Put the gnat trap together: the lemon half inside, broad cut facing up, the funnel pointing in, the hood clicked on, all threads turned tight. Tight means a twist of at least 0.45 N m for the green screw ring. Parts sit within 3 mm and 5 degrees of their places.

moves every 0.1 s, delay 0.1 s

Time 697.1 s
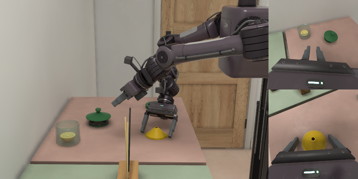C516 R519636555470570435409500542106e543566674 L481598539433567532543500590022e581530467

R501502501501500500479
hold
hold
hold
hold
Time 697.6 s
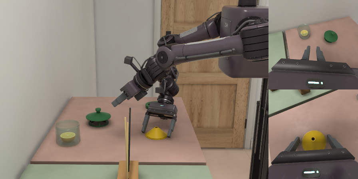C516 R519636555470570436409500542088e543566674 L481598539433567532543500590022e581530467

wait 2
R501502501500500500496
hold
L501499501
hold
R501499501500501500500 L501499502501499499540
R498485502499504499500 L500500505508497494540
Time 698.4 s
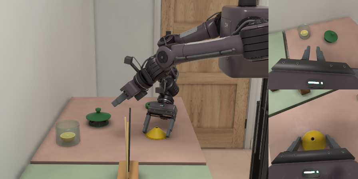C516 R519636555470570435410500543088e543566674 L481598539433567532542499591022e581530467

R495469503496510497500 L499500509515494487540
R486463507489522493500 L498500514521490481540
R479466512483534490500 L498501517524487476540
R475472514479538490500 L498501518524486472540
R475478514477538490500e513517507 L498500518522486470540
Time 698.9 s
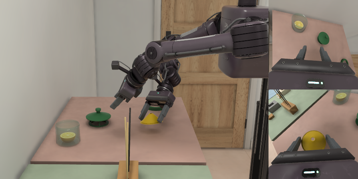C516 R510619559449561439440525576088e547569680 L479598546453574548514452587062e573529471

R475481514474537491500 L498501517520485469540
R475481514472535492500 L498500516519484469530
R476482514469533493500 L499500516516484467500e473500518
R476481514467531495500 L499499516514485466500e471500522
R476480515465529497500 L498498516511486466500
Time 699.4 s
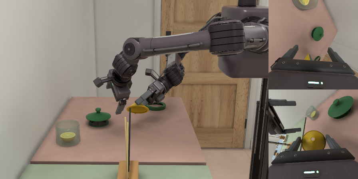C516 R498610565424543452494570572088e552576681 L478599554481575563460435565106e562529477

R477480515463527498500 L498499515509487468500
R478480515462524500500 L499499512506490475500
R479480514463522501500 L501499508504493482500
R484483511469517502500 L501499505502496491500
R490488508478511502500 L502499502500499497500
